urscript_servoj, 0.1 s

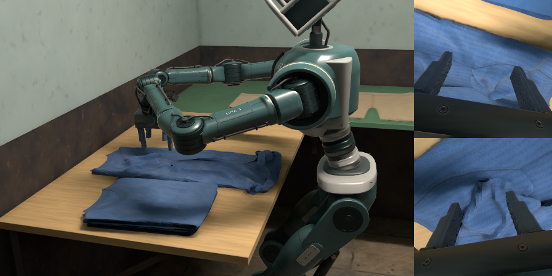R joints 79 16 -76 63 78 -89 -31, 583 -79 892, 4 11 -99, -97 24 -1, 59. L joints 73 30 -66 89 80 -97 -33, 508 113 929, 0 -17 -99, 100 4 0, 79. Torso joints 359. Base. Camera -69 1571 1489, 26 -91 -33, -96 -26 -3
servoj([1.3715, 0.2850, -1.3180, 1.0933, 1.3656, -1.5484, -0.5489]) # right
rq_move(117) # right
servoj([1.2797, 0.5303, -1.1489, 1.5479, 1.4049, -1.6875, -0.5806]) # left
rq_move(73) # left
set_torso([0.359])
set_base([0.000, 0.000, 0.0000])

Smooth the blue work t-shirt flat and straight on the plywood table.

servoj([1.3591, 0.2656, -1.3290, 1.0743, 1.3359, -1.5354, -0.4598]) # right
rq_move(127) # right
